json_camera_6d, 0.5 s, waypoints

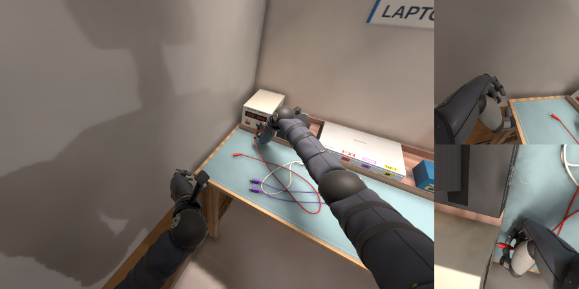R 193 -68 845, -45 -26 85, 27 87 41, 0, tips 17 34 106, 19 55 108, 6 45 63, -10 43 56, -22 41 51. L -67 105 570, 39 -7 92, 87 37 -34, 16, tips 17 -26 106, 17 -69 108, 6 -44 74, -10 -40 66, -21 -39 60. Base. Camera 1403, 0 -72 -69
{"right": {"position": [0.193, -0.068, 0.845], "rotation": [0.852, -0.412, 0.324, 0.268, 0.874, 0.406], "gripper": 0.000, "thumb": [0.017, 0.034, 0.106], "index": [0.019, 0.055, 0.108], "middle": [0.006, 0.045, 0.063], "ring": [-0.010, 0.043, 0.056], "little": [-0.022, 0.041, 0.051]}, "left": {"position": [-0.067, 0.105, 0.570], "rotation": [0.311, -0.927, -0.209, 0.865, 0.367, -0.341], "gripper": 0.016, "thumb": [0.017, -0.026, 0.106], "index": [0.017, -0.069, 0.108], "middle": [0.006, -0.044, 0.074], "ring": [-0.010, -0.040, 0.066], "little": [-0.021, -0.039, 0.060]}, "base": [0.000, 0.000, 0.000]}

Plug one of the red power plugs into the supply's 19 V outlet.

{"right": {"position": [0.196, -0.071, 0.848], "rotation": [0.849, -0.414, 0.328, 0.270, 0.873, 0.406], "gripper": 0.000, "thumb": [0.020, 0.057, 0.092], "index": [0.023, 0.034, 0.093], "middle": [0.006, 0.045, 0.064], "ring": [-0.010, 0.043, 0.056], "little": [-0.021, 0.041, 0.052]}, "left": {"position": [-0.066, 0.105, 0.571], "rotation": [0.311, -0.927, -0.208, 0.865, 0.367, -0.341], "gripper": 0.016, "thumb": [0.017, -0.026, 0.106], "index": [0.017, -0.069, 0.107], "middle": [0.006, -0.044, 0.073], "ring": [-0.010, -0.040, 0.066], "little": [-0.021, -0.039, 0.060]}, "base": [0.000, 0.000, 0.001]}
